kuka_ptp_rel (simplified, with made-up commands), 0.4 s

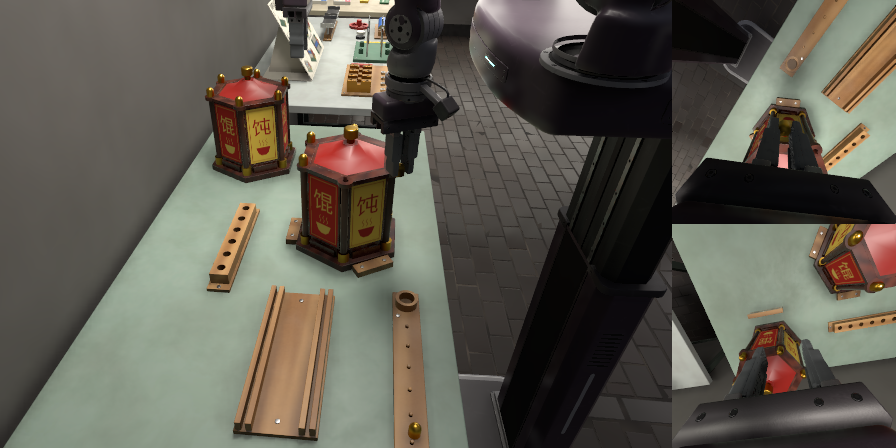R joints 21 32 34 79 0 35 -19, 462 -345 326, 1 -1 -100, 3 100 0, 49. L joints -41 25 46 111 5 -2 -30, 254 22 248, 0 0 -100, 91 41 0, 17. Torso joints 979. Base. Camera 324 734 646, 4 -80 -59, -100 -6 1

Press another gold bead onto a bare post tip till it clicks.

R: PTP_REL {A1 -0.13, A2 0.34, A3 -1.93, A4 1.72, A5 -0.08, A6 -0.15, A7 0.19}
L: PTP_REL {A1 -8.07, A2 5.11, A3 -4.73, A4 -8.37, A5 -0.64, A6 7.79, A7 12.29}
L: GRIP(0.0)
SET_torso({t1 -3.2})
